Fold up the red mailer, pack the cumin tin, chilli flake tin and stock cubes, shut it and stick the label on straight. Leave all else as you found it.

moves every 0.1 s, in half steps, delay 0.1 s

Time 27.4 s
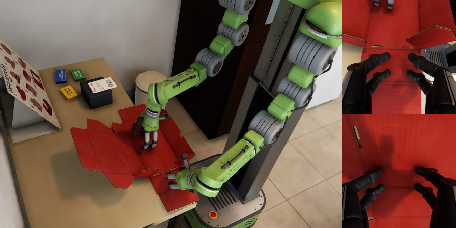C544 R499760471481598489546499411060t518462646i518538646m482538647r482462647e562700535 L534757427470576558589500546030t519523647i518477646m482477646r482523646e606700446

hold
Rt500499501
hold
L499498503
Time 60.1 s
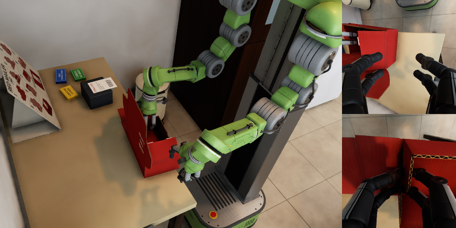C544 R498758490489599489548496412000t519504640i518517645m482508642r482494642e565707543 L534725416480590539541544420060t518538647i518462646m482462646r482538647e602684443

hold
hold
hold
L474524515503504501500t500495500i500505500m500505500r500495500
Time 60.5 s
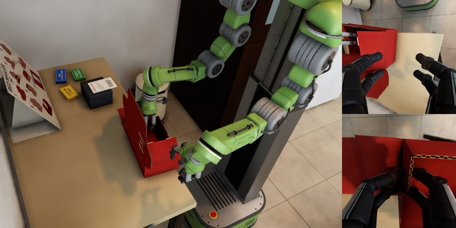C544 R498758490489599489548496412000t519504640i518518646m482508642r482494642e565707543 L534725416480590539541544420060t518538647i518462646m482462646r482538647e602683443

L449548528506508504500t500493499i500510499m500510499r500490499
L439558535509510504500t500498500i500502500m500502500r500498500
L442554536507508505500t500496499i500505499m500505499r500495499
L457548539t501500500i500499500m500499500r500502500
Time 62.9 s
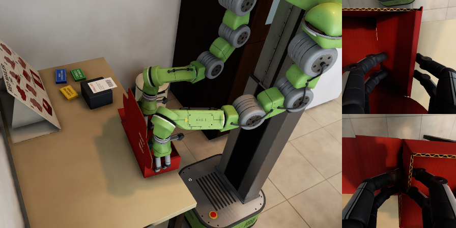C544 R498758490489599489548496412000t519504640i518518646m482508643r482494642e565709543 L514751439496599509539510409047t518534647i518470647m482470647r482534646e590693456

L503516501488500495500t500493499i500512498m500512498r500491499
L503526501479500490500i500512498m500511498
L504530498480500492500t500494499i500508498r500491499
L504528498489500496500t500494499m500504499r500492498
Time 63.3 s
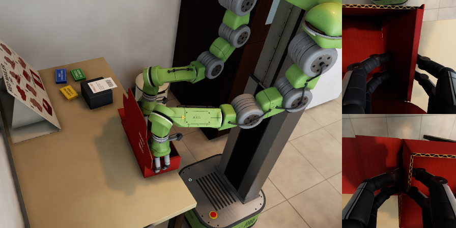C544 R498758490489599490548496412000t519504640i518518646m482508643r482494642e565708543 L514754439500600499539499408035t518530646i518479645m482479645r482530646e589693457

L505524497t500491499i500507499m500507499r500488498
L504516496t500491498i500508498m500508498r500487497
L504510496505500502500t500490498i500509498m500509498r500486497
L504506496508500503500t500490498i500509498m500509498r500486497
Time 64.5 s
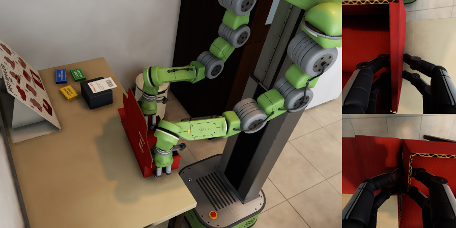C544 R498758491489599489548496412000t519504640i518518646m482508643r482494642e565709543 L516758435493599516538517409004t518512644i518492644m482492644r482512643e592696454

L504494494515500508500t500490495i500520489m500519489r500483492
L504494494514500506500t500489495i500521489m500520489r500482492
L503494496i500522488m500522488r500481491
Lt500488495i500523487m500523487r500480491
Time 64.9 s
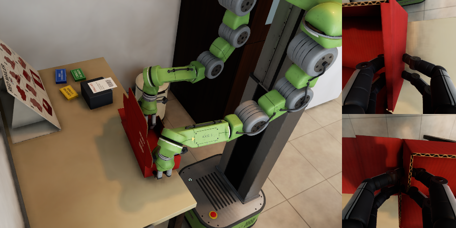C544 R498758491489599489548496412000t519504640i518518646m482508643r482494642e565709543 L516757435489596526537528412004t518512643i518491645m482491645r482511643e593696451

Lt500487494i500525486m500524486r500479490
Lt500486493i500526484m500525484r500478489
Li500527484m500527484
Lt500485493i500528483m500528483r500477488
L501500497
L501510497
L502520499
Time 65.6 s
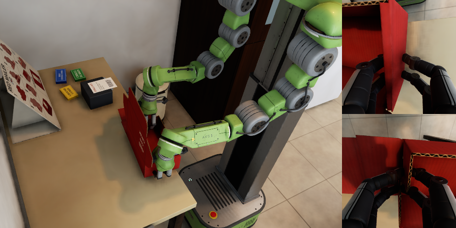C544 R498758491489599489548496412000t519504640i518518646m482508643r482494642e565708543 L516757435489596526537528412004t518511643i518491645m482491645r482511643e593695451

L502526499
L503536501i500529482m500529482
L503536501t500485492m500529482r500476487
hold
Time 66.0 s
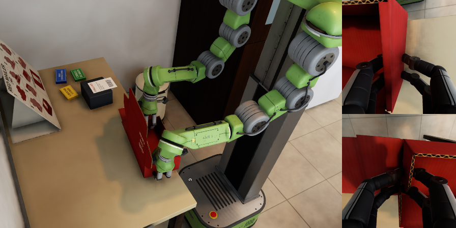C544 R498758491489599489548496412000t519504640i518518646m482508643r482494642e565708543 L516758434488596526537528411003t518510643i518491644m482491644r482510642e592696451

hold
hold
L503526505489498492500t500490496i500523488m500523488r500483492
L500516509475498486500t500497499i500508497m500509497r500494498
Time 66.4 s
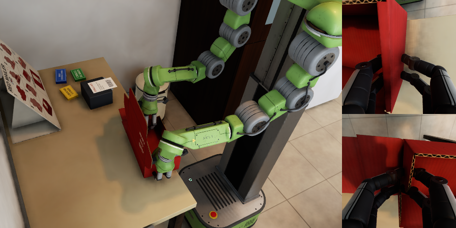C544 R498758491489599489548496412000t519504640i518518646m482508643r482494642e565708543 L516759434488596526537528411003t518509642i518491644m482490644r482509641e592696451

L499506512470500484500t500501500i500500501m500500501r500501500
L499500512471500486500i500498500m500499500
R501508502 L500498509482500491500t500500499i500498500m500498500r500500499
Lt500500499i500497500m500497500r500501500
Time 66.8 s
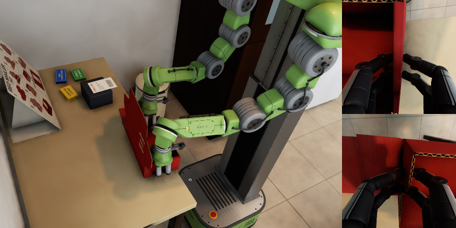C544 R498758491489599490548496412000t519504640i518518646m482508643r482494642e565709543 L516758435497600506539507408007t518513643i518490645m482490645r482512642e591695455

Lt500505501i500492501m500492501r500505501
Lt500513503i500483501m500483501r500513503
Lt500517504i500481501m500482501r500517504
Lt500510502i500484500m500484500r500511503
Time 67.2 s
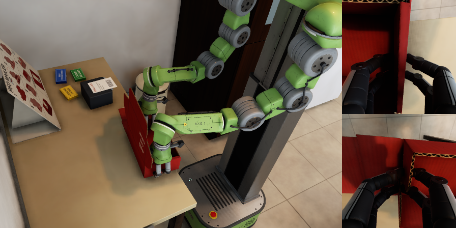C544 R498758491489599490548496412000t519504640i518518646m482508643r482494642e565709543 L516758435498600503539504408022t518519644i518481646m482481646r482518644e590695456

Lt500502501i500492500m500490500r500503501
Li500501500
Li500505500m500501500r500499500
Li500506500m500506500
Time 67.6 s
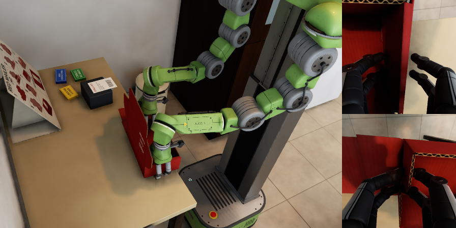C544 R498758491489599490548496412000t519504640i518518646m482508643r482494642e565709543 L516758435499600503539504408046t518528646i518467646m482465646r482528646e590695456

Li500506500m500507500
Li500506500
L502500499
L503500496i500504500
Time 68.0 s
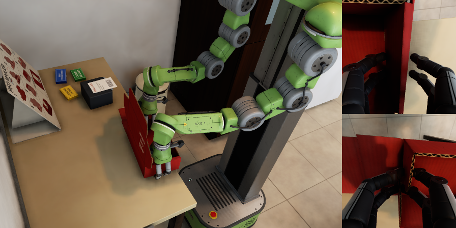C544 R498758491489599490548496412000t519504640i518518646m482508643r482494642e565709543 L516758435499600503539504408041t518528647i518471646m482470646r482528646e590695456

Li500504500
hold
hold
hold
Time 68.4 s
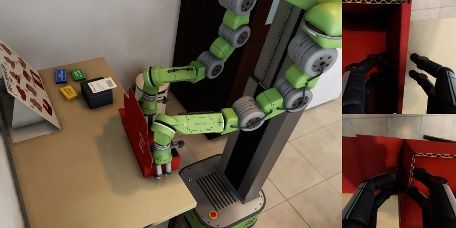C544 R498758491489599490548496412000t519504640i518518646m482508643r482494642e565709543 L516758435499600503539504408039t518528647i518472647m482471646r482528646e591695456

L508500507496500506500t500495500i500502499m500504500r500496500
L513502513494502514500i500501499
L520500513494502519500t500495500m500504500r500496500
L522498509496502520500t500495500m500504500r500496500
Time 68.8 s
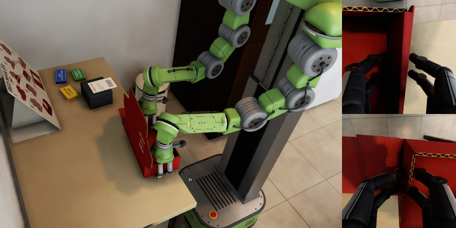C544 R498758491489599490548496412000t519504640i518518646m482508643r482494642e565709543 L517758436494600501539504408035t518524647i518473646m482474646r482525646e595697458

L526500507500502522500t500495500m500504500r500496500
L525500505503502523500t500495500i500499500m500499500r500496500
L521498503508502521500t500495500r500496500
L515498499512504519500t500495500r500496500
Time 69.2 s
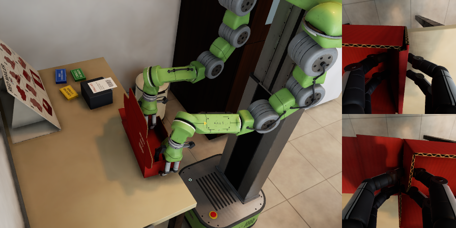C544 R498758491489599489548496412000t519504640i518518646m482508643r482494642e565709543 L522758438478597501536509407029t518518647i518473646m482476646r482521646e609702461

L509498496515506513500t500501500r500496500
L508498494515506508500r500496500
L505496493514504506500i500500501r500496500
L504498494513502504500i500501500r500496500
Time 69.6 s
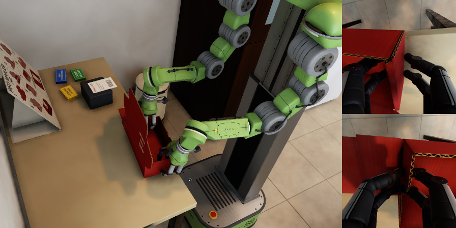C544 R498758491489599490548496412000t519504640i518518646m482508643r482494642e565708543 L524757438468594511532522408031t518517647i518470647m482474646r482516646e614703461

L501498497508502503500i500501500r500496500
Lm500501500r500496500
Lt500495498i500509498m500508498r500494498
Lt500485494i500524493m500522493r500481491
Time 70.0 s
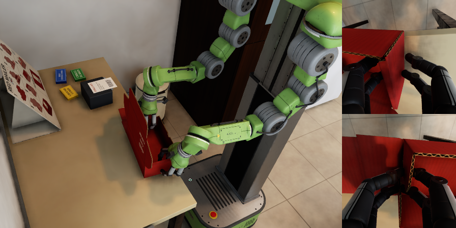C544 R498758491489599490548496412000t519504640i518518646m482508643r482494642e565709543 L524757437466592517530528409032t518518647i518469647m482473647r482513647e614703461

Lt500477488i500536485m500534485r500470481
Lt500480490i500532485m500531485r500469481
L501498502t500487493i500521490m500524488r500473483
hold
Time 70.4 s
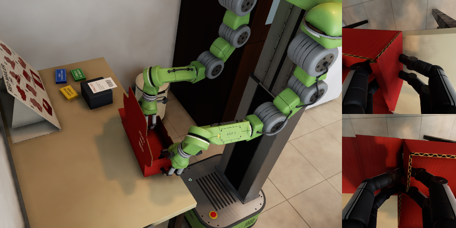C544 R498758491489599490548496412000t519504640i518518646m482508643r482494642e565708543 L524757437466593517530528409004t518505642i518485643m482485643r482506643e614703461

Rt499499501i500489497m500492497r500507497
Rt500499500i500496499m500497499r500503499
Ri500501500m500501500r500499500
Rt500501499i500502500r500499500
Rt500500499i500503500m500502500r500498500
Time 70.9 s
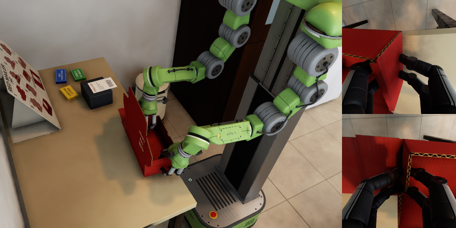C544 R498758491489599490548496412000t519502641i518518646m482508643r482493642e565709543 L524757437466593517530528409004t518505642i518485643m482485643r482506643e614703461

Rt500498500i500502500m500502500r500498500
Rt500491502i500506500m500507501r500493501
Rt500480504i500509500m500512502r500487503
Rt500481505i500506501m500510503r500487504
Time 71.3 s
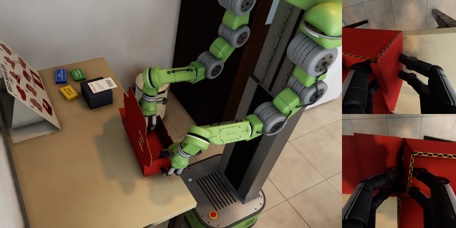C544 R498759491490599490548496412007t519499641i518522646m482512643r482489642e565709543 L524757437466593517530528409004t518505642i518485643m482485643r482505643e614703461

Rt499486504i500502501r500492503
Rt499493502i500498500m500503501
Ri500496500m500502501
Ri500496500
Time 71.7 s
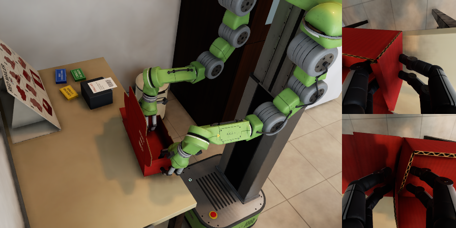C544 R498759491490599490548496412032t518479646i518527647m482521646r482478646e565709543 L524757437466593517530528409004t518505642i518485643m482485643r482505643e614703461

Rt500499500
hold
hold
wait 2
R501492502
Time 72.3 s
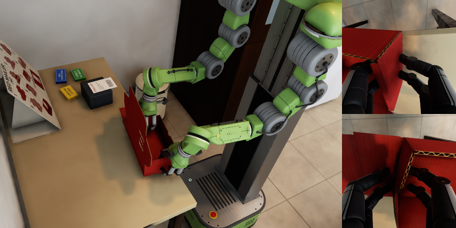C544 R498759491490599490548496412030t518477646i518523647m482523647r482478646e565709543 L524757437466593517530528409004t518505642i518485643m482485643r482505643e614703461

R501458502 Lt500489494m500525487r500475484
R502420499
R502404490
R505410478496502497500
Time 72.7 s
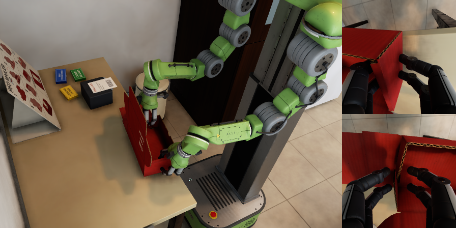C544 R498748491489599490548496412030t518477646i518523647m482523647r482478646e565707542 L524757437466593517530528409004t518505642i518485643m482485643r482505643e614703461

R506434450488504495500
R509460424486504494500 L500500500
R511474410483504493500 L500506500
R511480405480504492500 L502510499
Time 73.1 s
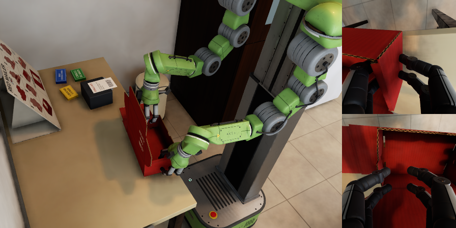C544 R499736478492598483545488412030t518477646i518523647m482523647r482478646e560701537 L524757437466593517530528409004t518505642i518485643m482485643r482505643e614703461

R513482404479504493500 L503512501
R514486406481504494500 L503512501
R520502410487504496500 L504512503
R527520411489502496500 L504512503
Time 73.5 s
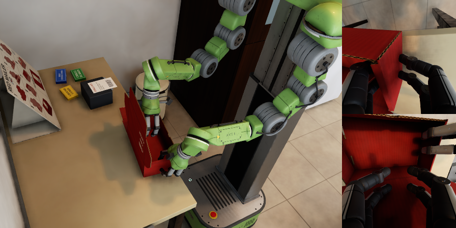C544 R502733457497595470541474413030t518477646i518523647m482523647r482478646e555698529 L524759437465592517529528409004t518505642i518485643m482485643r482505643e614704461

R531534413
R531536422
R521524452
R508508485
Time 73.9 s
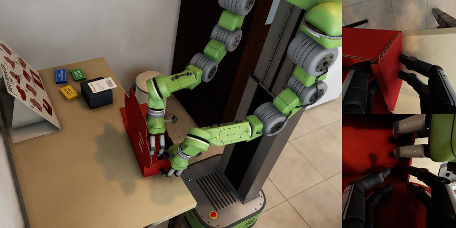C544 R508739440498595468540471413030t518477646i518523647m482523647r482478646e554697521 L524759437465592517530528409004t518505641i518485643m482485643r482505643e614704461

hold
hold
hold
hold
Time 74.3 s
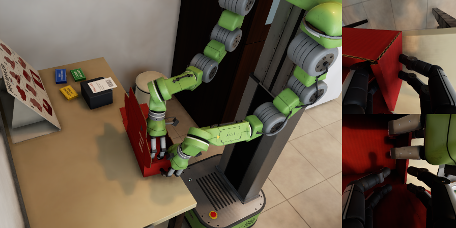C544 R509740439498594467540471413030t518477646i518523647m482523647r482478646e555697520 L523759437465592517530528409004t518505641i518485643m482485643r482505643e614704460

hold
hold
R499500503 Lm500526486
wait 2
L504512503
R502506499
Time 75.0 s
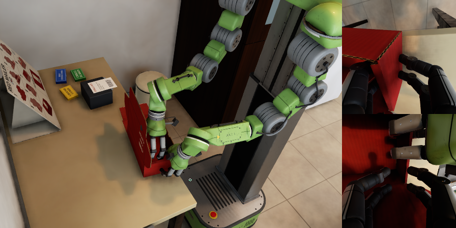C544 R509740439498594467541471413030t518477646i518523647m482523647r482478646e555697520 L523759437465592517529528409004t518505641i518485643m482485643r482505643e614704460

R504516498500502500500
R504524500
R504528498500502500500
R502528499
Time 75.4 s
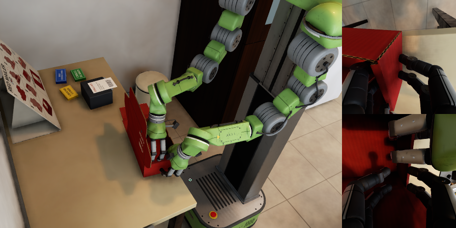C544 R509743439497594467540471413030t518477646i518523647m482523647r482478646e555698521 L523759437465592517529528409004t518505641i518485643m482485643r482505643e614704460

R500530500
R499534503
hold
Ri500497503
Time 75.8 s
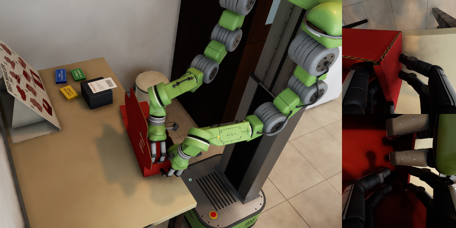C544 R509745438498594465539469414032t518477646i518525644m482523647r482478646e555699521 L524759436465592517530528409004t518505642i518486643m482486643r482505643e614704460

hold
Ri500496503
Ri500495504
hold
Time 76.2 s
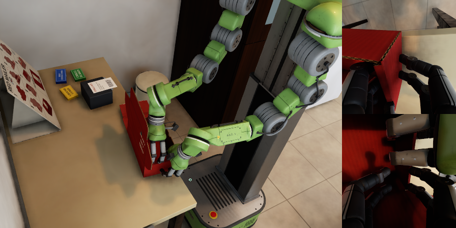C544 R509745438499593465539468414033t518477646i518526645m482523647r482478646e555699521 L524759436465592517530528409004t518505642i518486643m482486643r482505643e614704460

R499522507i500494504
R499510507
R501498506i500493502
R502488504
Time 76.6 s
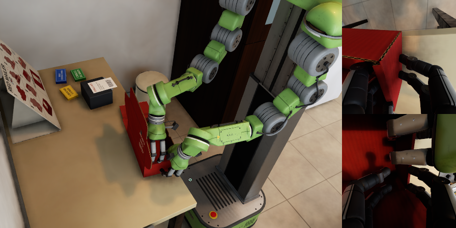C544 R509744438499594465539469413031t518477646i518524648m482523647r482478646e555699521 L524759437465592517530528409004t518505641i518486643m482485643r482505643e614704460

R500484504
R498486505i500496499 Lt501490495r500476485
R498494505i500501498
R500498504i500503498
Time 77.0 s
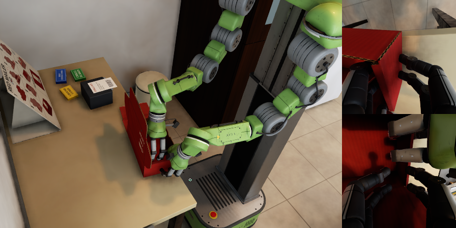C544 R509742439497594467539471413026t518477646i518519648m482523647r482478646e555698521 L524759437466592517530528409004t518505641i518485643m482485643r482505643e614704460

Ri500504499
hold
hold
R502504499
R501508497
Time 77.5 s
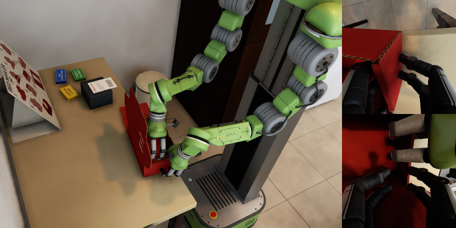C544 R509742439497594467539471413029t518477646i518522647m482523647r482478646e555698521 L523759437466592517530528409004t519505641i518485643m482485643r482505643e614704460

R500514500
R499518503
R498522505
R499528507e503518505 Le500500500
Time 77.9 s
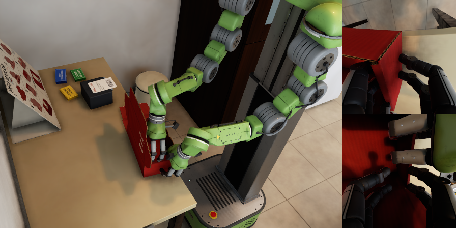C544 R509744439497594467539471413031t518477646i518524647m482523647r482478646e555698521 L523759437466592517530528409004t519505641i518485643m482485643r482505643e614704460

R500532509
R499538512i500495500
R499538512i500493500
Ri500492501
